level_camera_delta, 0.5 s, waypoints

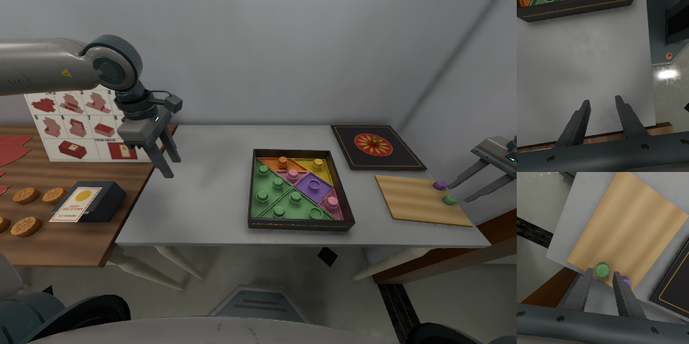R 630 442 306, 0 100 0, -29 0 96, 40. L -247 358 337, 0 100 0, -4 0 -100, 49. Base. Camera 1289, 0 75 66, 100 0 0

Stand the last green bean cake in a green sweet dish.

R500533499 L500500500500500500500 B500500500
